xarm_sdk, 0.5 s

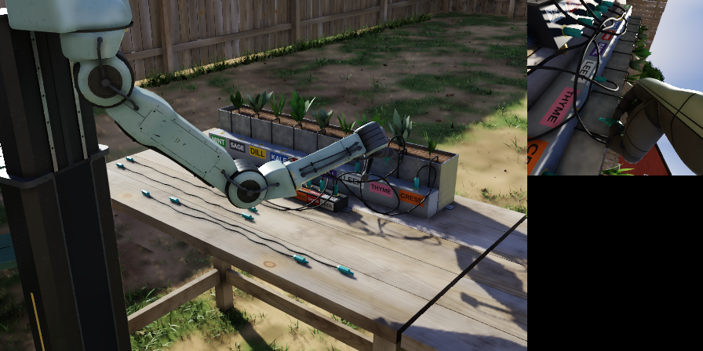R 467 696 157, 38 79 -48, -89 46 6, 1, tips 22 41 128, 25 66 131, 8 55 75, -14 52 66. Base. Camera 981 -863 760, -48 79 -38, 86 51 -3
arm.set_servo_cartesian([467.3, 696.3, 157.0, 173.4, 61.3, -123.0])
arm.set_gripper_position(4)
arm.move_thumb(21.5, 40.8, 128.5)
arm.move_index(25.1, 66.3, 131.2)
arm.move_middle(8.4, 54.5, 75.1)
arm.move_ring(-13.6, 52.2, 66.4)
base.move(0.0, 0.0, 0.0)

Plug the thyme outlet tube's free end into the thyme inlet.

arm.set_servo_cartesian([466.8, 695.6, 117.6, 175.5, 64.5, -121.1])
arm.set_gripper_position(0)
arm.move_thumb(23.5, 51.2, 124.2)
arm.move_index(26.2, 56.3, 125.1)
arm.move_middle(8.4, 54.5, 74.5)
arm.move_ring(-13.6, 52.2, 66.3)
